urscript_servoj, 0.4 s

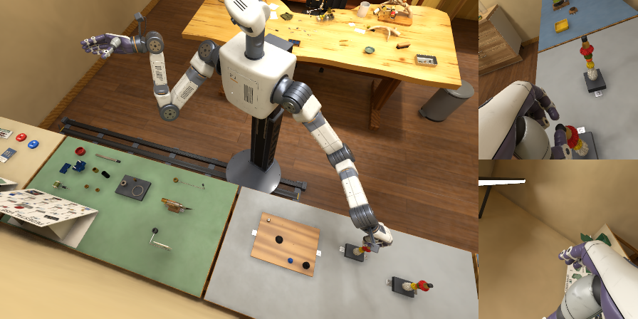R joints 49 15 26 143 -7 -96 81, 451 -447 623, 99 3 11, 2 -100 2, 96, tips 15 -12 123, 21 106 124, 4 106 125, -13 107 122, -28 104 102. L joints -9 48 44 89 5 -99 88, 292 774 181, 20 14 -97, 57 -82 0, 6, tips 18 -31 106, 18 -62 108, 7 -43 74, -10 -40 64, -21 -39 58. Torso joints 806. Base. Camera 736 475 1186, -38 -32 -87, -61 79 -2
servoj([0.8606, 0.2555, 0.4581, 2.4899, -0.1152, -1.6717, 1.4054]) # right
rq_move(0) # right
set_thumb([0.015, -0.012, 0.123]) # right
set_index([0.021, 0.106, 0.124]) # right
set_middle([0.004, 0.106, 0.125]) # right
set_ring([-0.013, 0.107, 0.122]) # right
set_little([-0.028, 0.104, 0.102]) # right
servoj([-0.1593, 0.8368, 0.7635, 1.5584, 0.0926, -1.7302, 1.5297]) # left
rq_move(238) # left
set_thumb([0.018, -0.031, 0.106]) # left
set_index([0.018, -0.062, 0.108]) # left
set_middle([0.007, -0.043, 0.074]) # left
set_ring([-0.010, -0.040, 0.064]) # left
set_little([-0.021, -0.039, 0.058]) # left
set_torso([0.806])
set_base([0.000, 0.000, 0.0000])

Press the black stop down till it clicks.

servoj([-0.1588, 0.8380, 0.7644, 1.5595, 0.0934, -1.7327, 1.5291]) # left
rq_move(254) # left
set_thumb([0.018, -0.033, 0.106]) # left
set_index([0.019, -0.054, 0.108]) # left
set_middle([0.007, -0.044, 0.074]) # left
set_ring([-0.010, -0.040, 0.066]) # left
set_little([-0.021, -0.039, 0.060]) # left
set_base([0.000, 0.000, 0.0001])
